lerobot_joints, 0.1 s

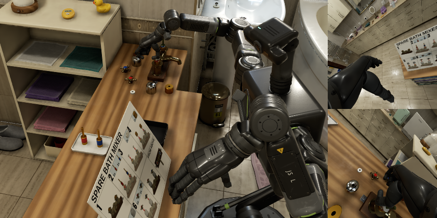R joints 102 104 -82 103 86 -64 10, 393 -577 929, 0 0 -100, 98 -19 0, 20, tips 17 22 106, 17 71 107, 6 43 74, -10 41 66, -22 39 60. L joints 130 65 -60 93 89 -115 27, 406 393 1215, 0 0 -100, -100 0 0, 96, tips 15 12 123, 21 -106 124, 4 -106 125, -13 -107 122, -28 -104 102. Torso joints 194. Base. Camera 579 870 1838, -14 -76 -64, -99 16 2
{"right_j1.pos": 101.8, "right_j2.pos": 104.1, "right_j3.pos": -82.2, "right_j4.pos": 102.6, "right_j5.pos": 85.5, "right_j6.pos": -64.5, "right_j7.pos": 10.2, "right_grip.pos": 21, "right_thumb_x.pos": 17.2, "right_thumb_y.pos": 22.4, "right_thumb_z.pos": 106.4, "right_index_x.pos": 16.8, "right_index_y.pos": 71.2, "right_index_z.pos": 107.2, "right_middle_x.pos": 6.2, "right_middle_y.pos": 43.4, "right_middle_z.pos": 73.9, "right_ring_x.pos": -10.1, "right_ring_y.pos": 40.5, "right_ring_z.pos": 66.4, "right_little_x.pos": -21.5, "right_little_y.pos": 38.7, "right_little_z.pos": 59.6, "left_j1.pos": 129.7, "left_j2.pos": 65.4, "left_j3.pos": -59.6, "left_j4.pos": 93.0, "left_j5.pos": 88.8, "left_j6.pos": -115.2, "left_j7.pos": 26.7, "left_grip.pos": 100, "left_thumb_x.pos": 15.0, "left_thumb_y.pos": 12.0, "left_thumb_z.pos": 123.1, "left_index_x.pos": 21.1, "left_index_y.pos": -105.7, "left_index_z.pos": 124.2, "left_middle_x.pos": 4.0, "left_middle_y.pos": -106.2, "left_middle_z.pos": 125.3, "left_ring_x.pos": -12.6, "left_ring_y.pos": -106.9, "left_ring_z.pos": 121.5, "left_little_x.pos": -28.2, "left_little_y.pos": -104.4, "left_little_z.pos": 102.2, "t1.pos": 194.3, "forward.pos": 0.0, "left.pos": 0.0, "turn_left.pos": 0.0}

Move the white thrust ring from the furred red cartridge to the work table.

{"right_j1.pos": 103.2, "right_j2.pos": 107.3, "right_j3.pos": -78.5, "right_j4.pos": 99.8, "right_j5.pos": 89.4, "right_j6.pos": -69.3, "right_j7.pos": 3.4, "right_grip.pos": 21, "right_thumb_x.pos": 17.4, "right_thumb_y.pos": 21.9, "right_thumb_z.pos": 106.8, "right_index_x.pos": 16.7, "right_index_y.pos": 71.1, "right_index_z.pos": 107.2, "right_middle_x.pos": 6.2, "right_middle_y.pos": 43.7, "right_middle_z.pos": 73.1, "right_ring_x.pos": -10.2, "right_ring_y.pos": 40.6, "right_ring_z.pos": 65.9, "right_little_x.pos": -21.1, "right_little_y.pos": 39.1, "right_little_z.pos": 59.3, "left_j1.pos": 129.6, "left_j2.pos": 65.4, "left_j3.pos": -59.6, "left_j4.pos": 93.0, "left_j5.pos": 88.8, "left_j6.pos": -115.2, "left_j7.pos": 26.7, "left_grip.pos": 100, "left_thumb_x.pos": 15.0, "left_thumb_y.pos": 12.0, "left_thumb_z.pos": 123.1, "left_index_x.pos": 21.1, "left_index_y.pos": -105.7, "left_index_z.pos": 124.2, "left_middle_x.pos": 4.0, "left_middle_y.pos": -106.2, "left_middle_z.pos": 125.3, "left_ring_x.pos": -12.6, "left_ring_y.pos": -106.9, "left_ring_z.pos": 121.5, "left_little_x.pos": -28.2, "left_little_y.pos": -104.4, "left_little_z.pos": 102.2, "t1.pos": 194.3, "forward.pos": -0.2, "left.pos": -0.1, "turn_left.pos": 0.0}
